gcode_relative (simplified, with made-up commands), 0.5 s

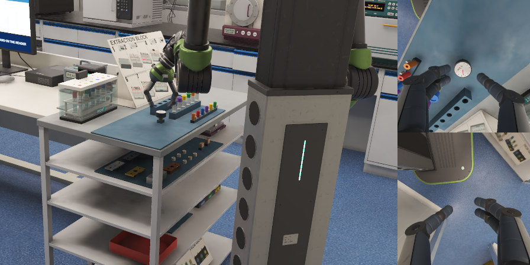R 151 -224 713, 0 0 -100, 100 0 0, 39, tips 0 -29 145, 12 28 147, -12 28 147. L 475 216 940, 0 0 -100, 17 98 0, 48, tips 0 33 146, 12 -32 146, -12 -32 147. Base. Camera -1176 649 1435, 89 -32 -33, -31 -95 7

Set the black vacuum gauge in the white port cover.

T1 G91 G1 X0.0 Y0.0 Z0.0 A0.0 B0.0 C0.0 S39.6
T2 G91 G1 X-1.0 Y-1.0 Z-32.6 A0.0 B0.0 C0.0 S48.3
